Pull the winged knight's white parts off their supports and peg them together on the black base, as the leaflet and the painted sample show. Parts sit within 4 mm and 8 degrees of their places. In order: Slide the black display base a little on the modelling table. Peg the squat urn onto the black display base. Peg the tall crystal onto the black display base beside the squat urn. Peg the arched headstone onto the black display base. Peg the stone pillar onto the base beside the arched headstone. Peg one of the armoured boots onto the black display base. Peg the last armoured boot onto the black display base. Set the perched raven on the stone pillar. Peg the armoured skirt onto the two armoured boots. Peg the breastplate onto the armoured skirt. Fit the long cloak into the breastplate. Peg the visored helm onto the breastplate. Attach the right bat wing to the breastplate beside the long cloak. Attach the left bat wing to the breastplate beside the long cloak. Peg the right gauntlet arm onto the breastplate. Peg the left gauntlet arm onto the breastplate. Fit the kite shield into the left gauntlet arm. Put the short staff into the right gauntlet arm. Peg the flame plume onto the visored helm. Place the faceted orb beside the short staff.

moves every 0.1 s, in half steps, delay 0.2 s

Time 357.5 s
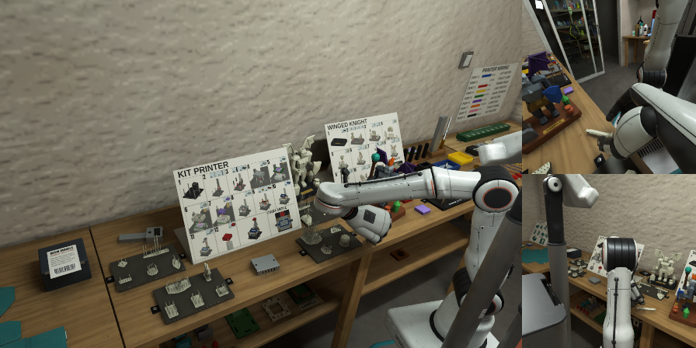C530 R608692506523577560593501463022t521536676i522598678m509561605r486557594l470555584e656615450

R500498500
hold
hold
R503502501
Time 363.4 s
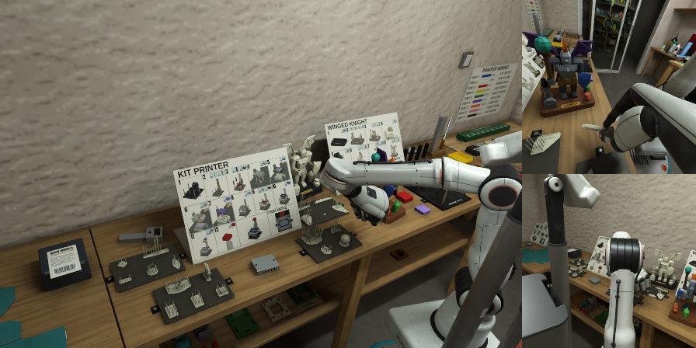C530 R602686516505594534600496498000t523551676i523578678m509564589r486561579l469559572e661614451

R487484523475474502500t501508498i501493498
R484486522475472502500t501507498
R486488522475472502500
R486488522476474504500
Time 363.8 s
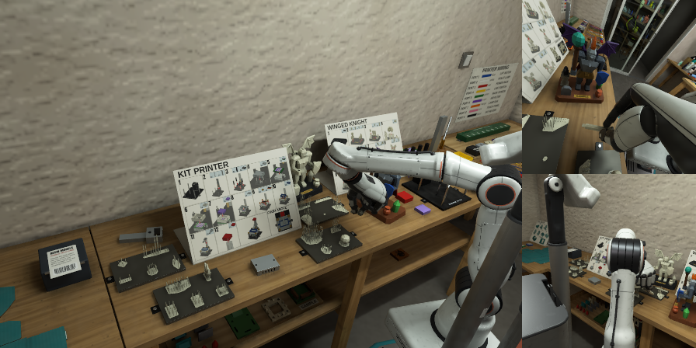C530 R598683520498599512598500522000t523551676i523578678m509564589r486561579l469559572e660614453

R486486522476474504500i501494498
R486486522475474502500t501508498i501493498
R486488522475474502500
R486490522478472503500
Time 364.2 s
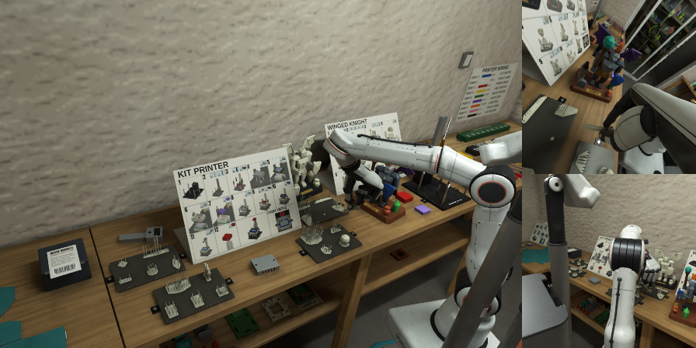C530 R594681523496600492591507540000t523552676i523578678m509564589r486561579l469559572e656615456

R487490519480470505500i501492497
R487490517484470508500t501509497i501491496
R487488517486468509500t502511497i502489496
R488488515491470510500t502512496i502488496
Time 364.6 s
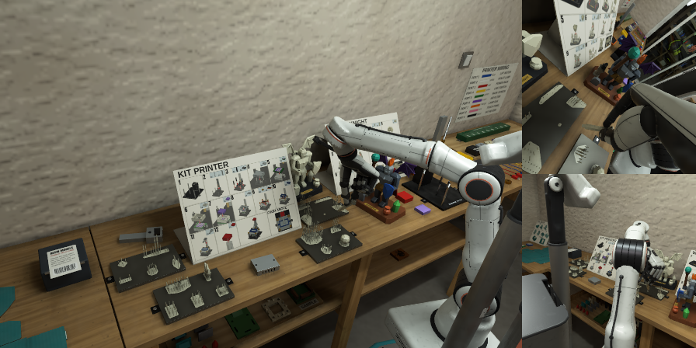C530 R591679527498597477582515555000t523552676i523578678m509564589r486561579l469559572e653617460

R492492509496482506500t502514496i502487496
R499496503499494504500t502515495i502485495
Rt502513496i502487495
Rt501507498i501492497
